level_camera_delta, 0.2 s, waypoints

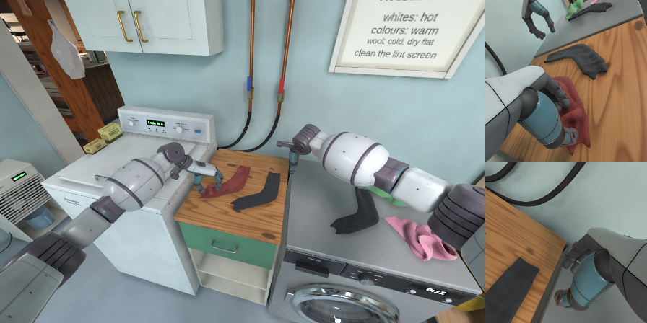R 243 578 719, -1 100 -1, 23 1 97, 47, tips 21 24 153, 30 91 154, 5 92 154. L -153 639 630, 6 100 2, -95 6 -32, 46, tips 22 -25 153, 30 -91 155, 6 -91 155. Base. Head 9 37. Camera 1521, 0 61 80, 100 0 0

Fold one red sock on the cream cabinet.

R499500500500500500499t500500500i500499500m500500500 L500510500500500501501t500500500i500500500m500500500 B501500500 E499500
